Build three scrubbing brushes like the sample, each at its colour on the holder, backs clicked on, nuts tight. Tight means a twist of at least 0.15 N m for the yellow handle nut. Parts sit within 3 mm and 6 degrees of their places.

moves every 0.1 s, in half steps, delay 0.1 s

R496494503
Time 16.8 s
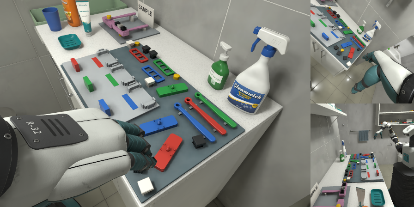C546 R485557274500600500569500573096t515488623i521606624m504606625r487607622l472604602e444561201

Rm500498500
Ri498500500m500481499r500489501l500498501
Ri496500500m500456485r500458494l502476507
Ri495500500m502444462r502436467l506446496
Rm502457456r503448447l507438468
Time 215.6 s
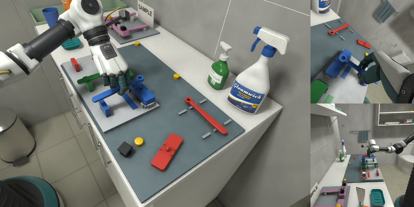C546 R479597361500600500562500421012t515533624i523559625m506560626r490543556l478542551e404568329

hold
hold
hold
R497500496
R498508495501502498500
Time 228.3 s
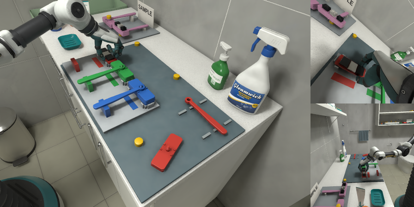C546 R461607420500600500585500553038t514520624i523573625m507573625r490540563l479539558e389566346

Rr500500502
Rr500500502
hold
Rr500500501
R496494498
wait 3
R496484498t500494500i500505500m500506500
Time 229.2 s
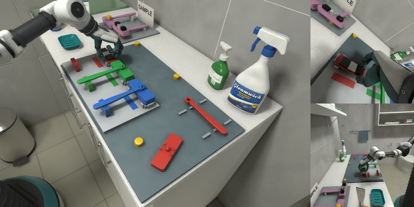C546 R461606420500600500585500553037t515521624i523573625m507573625r490540566l479539560e389566346

R498470495
R508450479501506498500
R520440459500512500500
R534450430500522500500
R548470408500530500500
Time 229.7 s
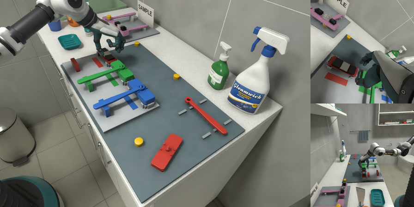C546 R464597415501600500588499548048t515515624i523578625m507579625r490540566l479539560e390567344

R556488391500536500500
R559492384500536500500
R559498384499536502500
R559496384499538502500
R559496384500538500500
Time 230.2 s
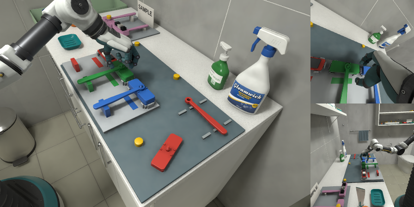C546 R479595386500600500598500518048t515515624i523578625m507579625r490540566l479539560e400572328

R559496384498538499500
R560496382498538499500
R560496382500538500500
R559496384500536500500
R560496382498538499500
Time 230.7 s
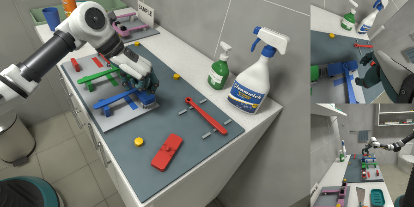C546 R495595356500600501599500485048t515515624i523578625m507579625r490540566l479539560e411570309

R560498382498538499500
R558502386500536500500
R556520391500534500500
R549538404500532500500
R534540430498522499500
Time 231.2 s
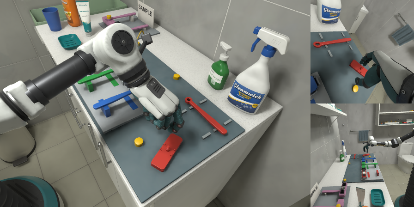C546 R511598326499600501589501454048t515515624i523578625m507579625r490540566l479539560e420563295

R519530456498514499500
R505514480
hold
hold
R497496501
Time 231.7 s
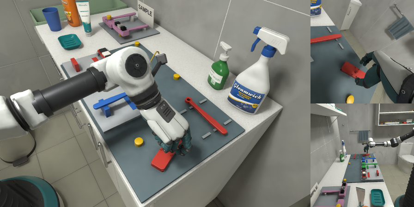C546 R515604318500600500584500446048t515515624i523578625m507579625r490540566l479539560e421561295

hold
hold
hold
R497504501501500498500
R497514501
R497530501
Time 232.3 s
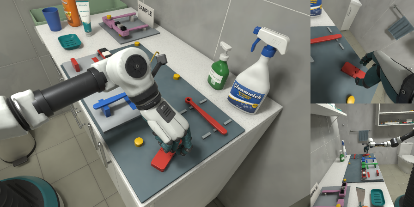C546 R515605319500600500584500446048t515515624i523578625m507579625r490540566l479539560e421561295

R497540501
R496534500
R496522500
R496508498
R496500498
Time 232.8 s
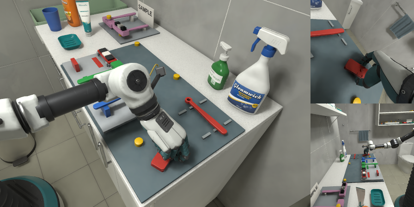C546 R515614319500600500584500446048t515515624i523578625m507579625r490540566l479539560e419563298

hold
hold
Rt500512500i500488500m500488500
hold
Rt500504500i500498500m499498500
Rt501517496i499494498m499495497r500500498l500501498
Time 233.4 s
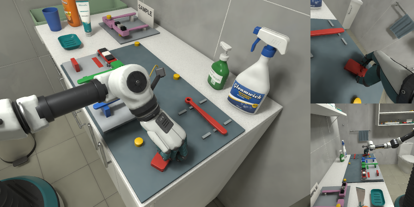C546 R515614319500600500584500446035t515520625i524571626m507571626r490540566l479539560e419563298

Rt503533489i498487496m499488494r500500497l501500497
Rt504540483i498480493m499481492l501501497
Rt504538484i498480494r500500497l501501497
Rt504539484i498478493m499480493r500500497
Rl500500498
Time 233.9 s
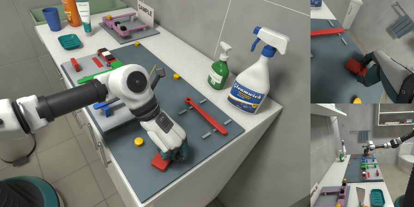C546 R515614319500600500584500446032t515524624i523572625m506572625r490540562l479540556e419563298

Rr500500497l500500498
hold
Rr500501497l500501498
hold
R496492503
R489482513500498500500r500501499l500501498
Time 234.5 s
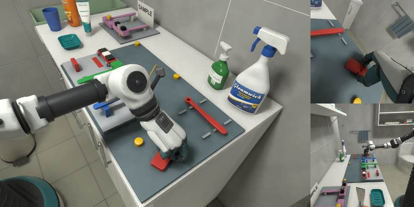C546 R515614319500600500584500446032t515524624i523572625m505571625r490541558l479541552e419563298

R480468526500492500500
R467444553500482500500
R453424577500474500500r499501499
R443420599500470500500
R435428609500466500500
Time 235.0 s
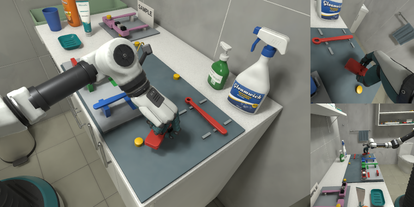C546 R508602332501600500591499458032t515524624i523572625m505571625r490542556l478542551e418565297

R433450614502464501500
R435472615502464501500
R435490613499464502500
R435494613500464500500
R433496614500464500500
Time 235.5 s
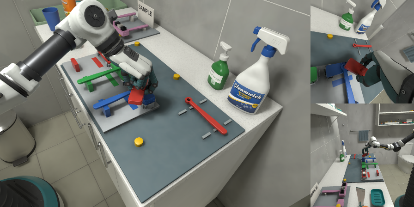C546 R492594361500600500599500489032t515524624i523572625m505571625r490542556l478542551e411570310

R434496612500464500500
R434496612502464501500t503539484r500501500
R434496612502464501500
R434496612500464500500
R434496612500464500500
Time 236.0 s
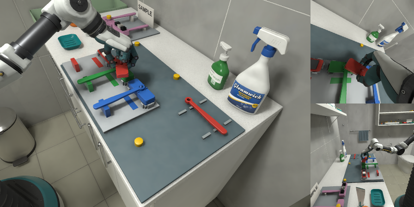C546 R476594391500600500598500521032t514524624i523571625m505572625r490543556l478542551e400571329

R434496612502464501500
R435498610502464501500
R441508602501468498500
R447520590501472498500
R458528566502478501500
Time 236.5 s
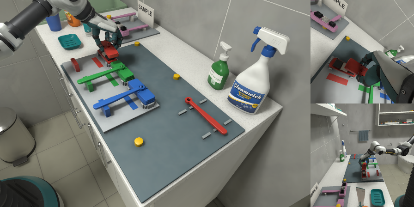C546 R461595419500600500587500550032t514524624i523571625m505572625r490543556l478542551e390565346

R473526540502486501500
R488516516
hold
hold
hold
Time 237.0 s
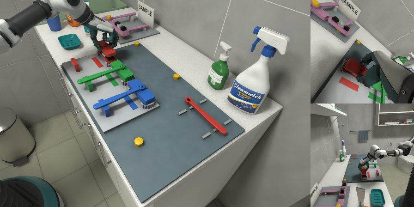C546 R456600427499600500582500557032t514524624i523571625m505572625r490543556l478542551e387562351

hold
R498500499
R498506499501502498500
R498514499
R496520500
R496518500
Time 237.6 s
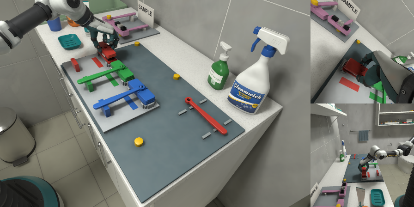C546 R456602427500600501583500556032t514524624i523571625m505572625r490543556l478542551e387563350

R496512498
R496508498
R496508498
R496510498
R496514498
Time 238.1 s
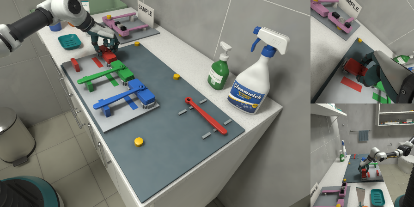C546 R456606427500600501583499556032t514524624i523571625m505572625r490543556l478542551e386563350

R496518498
R496524498
R497528496
R497532496
Rt506540483i498479494
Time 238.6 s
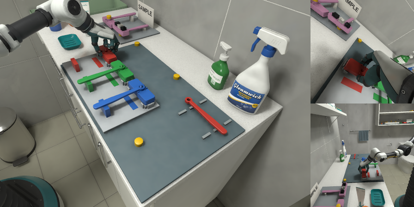C546 R456607427501600502583498556032t514524624i523571625m505571624r490543556l478542551e387563350

hold
hold
R495518497
R495504497
R496492498
R496482498
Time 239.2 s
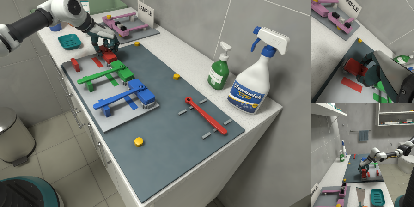C546 R457606427501600501583499556032t514524624i523571625m505571625r490543556l478542551e387563350

R496474498
R496470498
R498478499
hold
R498496499
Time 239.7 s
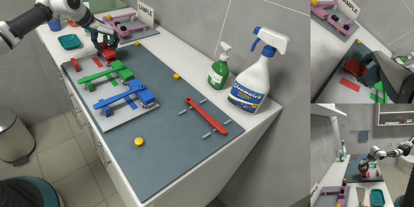C546 R457602427500600501583499556032t515524624i523571625m505571625r490543556l478542551e387563351

hold
hold
R495490497
R493486496498498499500
R495486497t504540483
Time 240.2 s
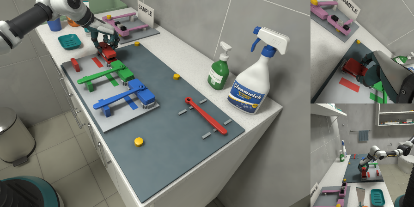C546 R457602427500600501583500556032t515524624i523571625m505571625r490543556l478542551e387563351

R496486498500500500500
hold
hold
hold
hold
hold
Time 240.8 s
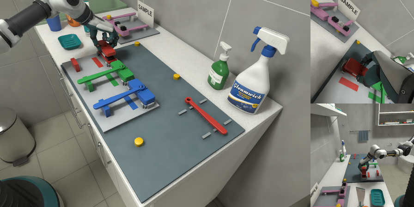C546 R456600427500600500582500557032t515524624i523571625m505571625r490543556l478542551e387563351

R496500498502500496500
R496506500504498495500
R496518500
R497522501
R498520499501500498500t503539483
R496512498
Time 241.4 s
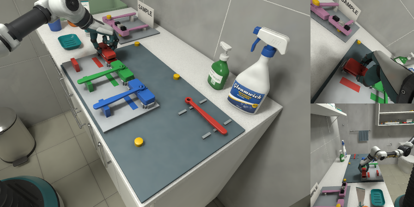C546 R456604427502600502582497557032t515524624i523571625m505571625r490543556l478542551e386564349

R496510498
R496508498
R496510498
R496514498
R496518498
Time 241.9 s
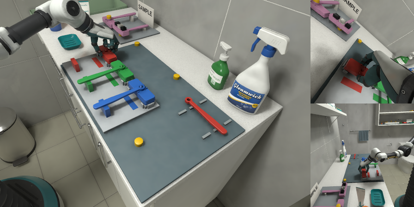C546 R456606427503600503582496557032t514524624i523571625m505572625r490543556l478542551e386565349

R496524498
R496532498
R497538496
R497538496t506540484
hold
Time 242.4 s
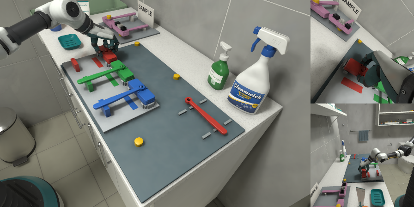C546 R456607428504600504582495557032t513524623i523571625m505571624r490543556l478542551e386564349

hold
hold
R495520497
R495504497
R495492497
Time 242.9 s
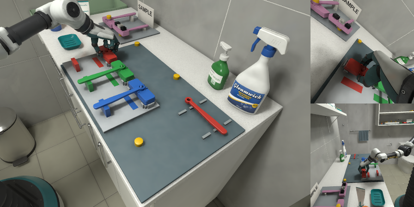C546 R457607428503600503582495557032t514524624i523571625m505571625r490543556l478542551e386564349

R495482497
R496474498
R498470499
R498478499
hold
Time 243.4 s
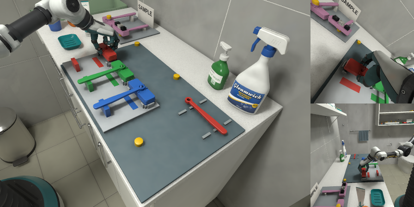C546 R457603428503600502582496557032t514524624i523571625m505571625r490543556l478542551e386564349

hold
hold
hold
hold
R496504498500502500500
R496512498
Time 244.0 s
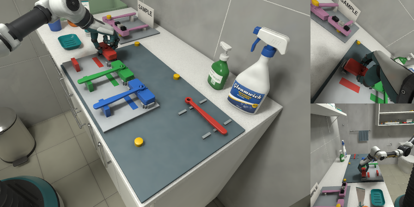C546 R457603428503600502582497557032t514524624i523571625m505571625r490543556l478542551e386564350

R496516500
R496514500
R496508498
hold
hold
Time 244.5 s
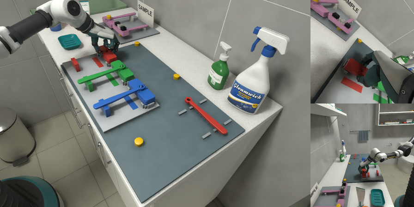C546 R457607428502600502582497557032t514524624i523571625m505571625r490543556l478542551e386564349

Rt502521494i499489498m500490497
Rt500499500i500499500m500499500
Rt500498500i500502500m500502500
Rt500496500i500504500m500504500
Rt500492500i500508500m500508500r500499502l500499501
Rt501492500i500508500m501508500r500498504l501497503
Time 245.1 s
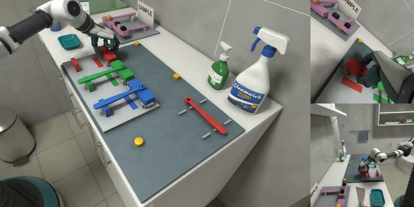C546 R457607427502600502582497557039t514520624i523574625m505574625r490543556l478542551e386564349

Rt501495500i501503500m501503500r500499503l501498505
Rt501500500r500499506
Rl500500502
Rr500499505l500501503
Rl500500503
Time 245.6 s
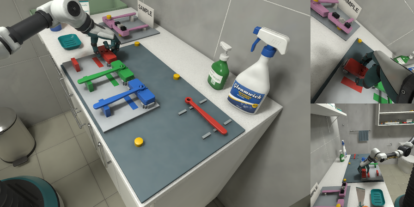C546 R457607427502600502582497557049t515515624i524579625m506579625r490541563l479539556e386565349

hold
Rr500500501
R498494499l500500501
R498482499
R496470498
R495452491500498500500
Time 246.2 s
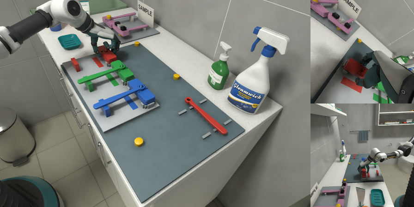C546 R457606427502600502582497557049t515515624i524579625m506579625r490540566l478539559e386564349

R496446480500494500500
R494456453500482500500
R491478424499472502500
R489492396499462502500
R488494378497454501500
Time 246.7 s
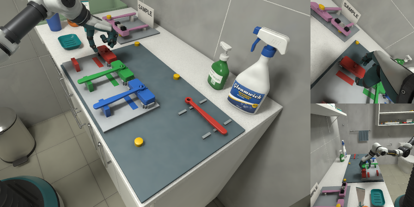C546 R456596419502600503576497565049t515515624i524579625m506579625r490540566l478540559e387571342

R488496369497450501500
R486498366497448501500
R484498374499450502500
R486498379496452503500
R488496394496458503500
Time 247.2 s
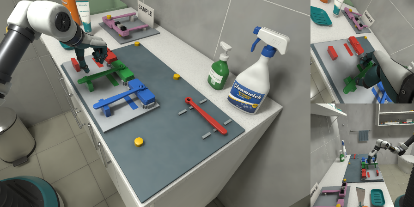C546 R453596387502600502542498591049t515515624i524579625m506579625r490540566l478540559e401580304

R489496410499466502500
R491496420499470502500
R492496434499474502500
R494496453499480502500
R495498473
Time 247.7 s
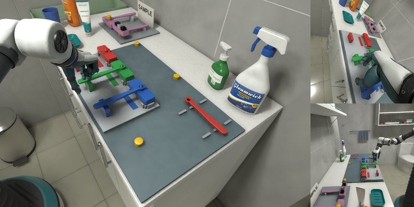C546 R450596363501600500511500599049t515515624i524579625m506579625r490540566l478540559e418557266

R498498490499496502500
hold
hold
hold
hold
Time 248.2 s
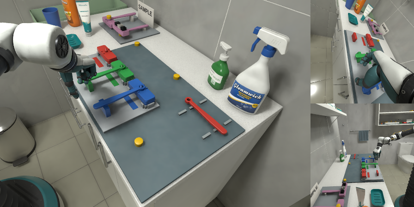C546 R450596360500600500506500600049t515515624i524579625m506579625r490540566l478540559e422547261

hold
R498498504
hold
hold
hold
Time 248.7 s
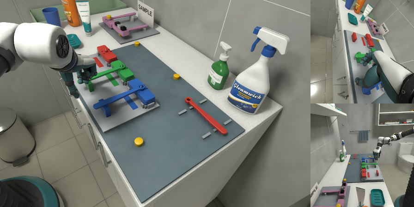C546 R450596360500600500506500600049t515515624i524579625m506579625r490540566l478540559e421548261

B500499500
B501493497
B502484493
B504474490
B505465487
B506459484
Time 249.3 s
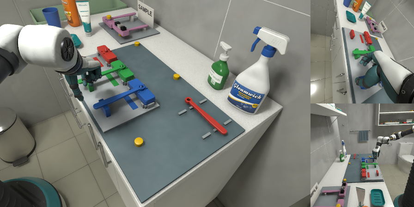C546 R456596356500600500508500600049t515515624i524579625m506579625r490540566l478540559e427548257

B506455482
B506454481
B506455482
B506459484
R494496504 B505465486
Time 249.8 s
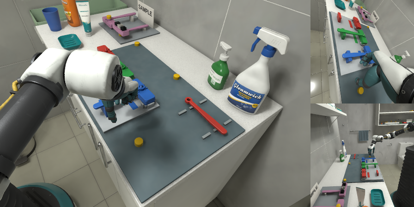C546 R483596337500600500515500599049t515515624i524579625m506579625r490540566l478540559e445548241

B504472488
B502481492
B501491496
hold
hold
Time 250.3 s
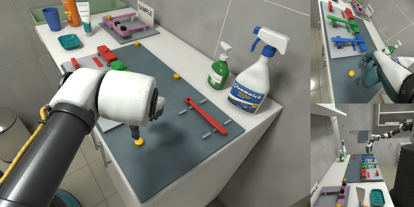C546 R496597325500600500519500598049t515515624i524579625m506579625r490540566l478540559e455549231

hold
hold
hold
hold
hold
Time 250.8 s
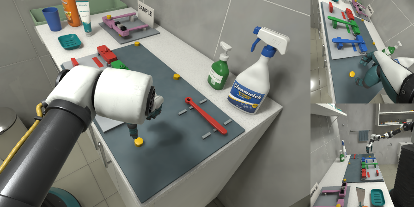C546 R495596326500600500519500598049t515515624i524579625m506579625r490540566l478540559e455548231

hold
R494512504t500502500i500498500m500498500
R496528503t500505500i500495500m500496500
R496538503m500496500
R499534502t500504500i500495500m500496500
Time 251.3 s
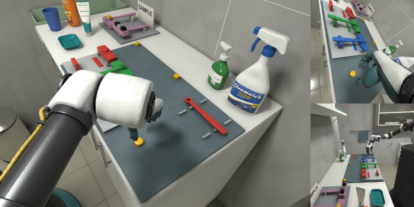C546 R495599326500600500519500598045t515517624i524577625m506577625r490540566l478540559e453552232

R497522501i500499500m500499500
Rt501515497i499493499m500493498r500500498l501500499
Rt500505500i500497500m500498500r500500499l501500500
Rt501517496i499490498m500491498r500500498l501500499
Rt500493502i500503501m500502502r500500501l500500501
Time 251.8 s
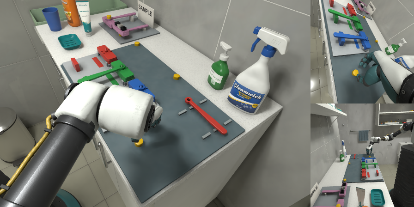C546 R495605326500600500519500598026t515529623i523569625m506570624r490540565l479540559e450558234

Rm500502501
Rt499489502i501506501
hold
hold
R499506502
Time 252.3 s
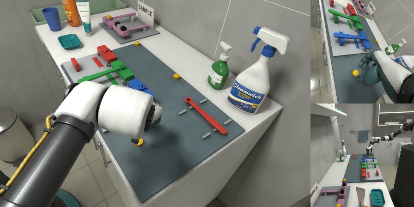C546 R495604326500600500519500598035t515522624i524572625m506572625r490540566l479540559e450558234

R499516502
R497530501
R497538501
R497534501
R499524502
